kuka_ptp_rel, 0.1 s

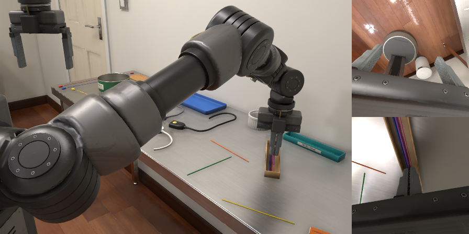R joints -58 140 3 57 -40 52 -57, 552 -650 47, 0 0 -100, -18 -98 0, 2. L joints 152 -13 -124 77 -49 69 -172, 453 -58 308, 0 0 -100, 0 -100 0, 110. Torso joints 574. Camera -246 -456 484, 91 10 -40, 11 -99 0

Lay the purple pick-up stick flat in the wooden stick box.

R: PTP_REL {A1 -0.19, A2 -0.14, A3 0.23, A4 0.22, A5 0.12, A6 -0.40, A7 0.16}
R: GRIP(0.0)
L: PTP_REL {A1 0.03, A2 0.04, A3 0.04, A4 0.06, A5 -0.01, A6 -0.02, A7 0.02}
